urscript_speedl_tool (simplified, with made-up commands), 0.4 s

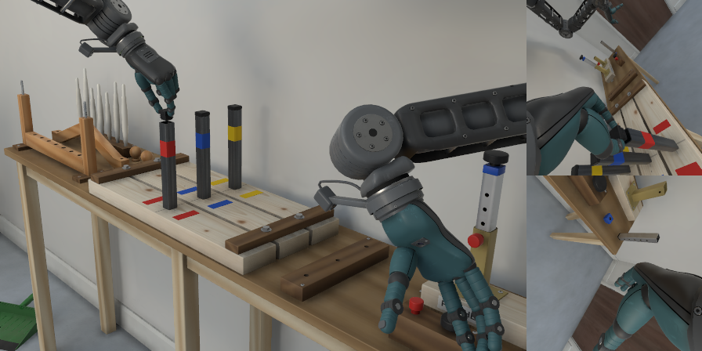R 184 368 552, -10 64 -77, 88 41 22, 96, tips 15 -12 123, 21 106 124, 4 106 125, -13 107 122. L -209 297 1286, 21 94 25, -77 0 63, 10, tips 15 -29 124, 15 -64 125, 7 -44 63, -10 -42 56. Base. Camera 565, 0 33 94, 100 -1 0

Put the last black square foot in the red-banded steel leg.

right: speedl(in_tool([0.000, 0.000, 0.000, 0.00, 0.00, 0.00]), a=5)
right: rq_move(0)
right: set_thumb([0.000, 0.000, 0.000])
right: set_index([0.000, 0.000, 0.000])
right: set_middle([0.000, 0.000, 0.000])
right: set_ring([0.000, 0.000, 0.000])
left: speedl(in_tool([0.007, 0.000, 0.018, 0.00, 0.00, -0.01]), a=5)
left: rq_move(255)
left: set_thumb([0.000, 0.000, 0.000])
left: set_index([0.000, 0.000, 0.000])
left: set_middle([0.000, 0.000, 0.000])
left: set_ring([0.000, 0.000, 0.000])
set_base([0.000, 0.000, 0.000])
